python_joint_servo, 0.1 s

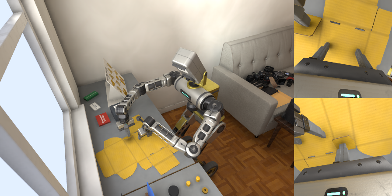R joints 86 9 -75 56 86 -94 -46, 558 -30 40, -1 16 -99, 100 3 0, 0. L joints 66 23 -59 96 78 -91 -23, 455 16 17, 2 -38 -93, -100 -6 0, 82. Torso joints 241. Base. Camera 763 789 1000, -32 -71 -62, -88 47 -8
right.servo_j([1.505, 0.164, -1.310, 0.977, 1.497, -1.632, -0.800])
right.gripper.move(0.000)
left.servo_j([1.154, 0.409, -1.032, 1.676, 1.359, -1.594, -0.393])
left.gripper.move(0.082)
torso.move(0.241)
base.move(0.000, 0.000, 0.000)

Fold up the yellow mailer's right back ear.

right.servo_j([1.495, 0.155, -1.342, 0.966, 1.518, -1.587, -0.818])
left.servo_j([1.139, 0.404, -1.046, 1.671, 1.343, -1.577, -0.399])
torso.move(0.237)
base.move(0.000, 0.000, 0.001)
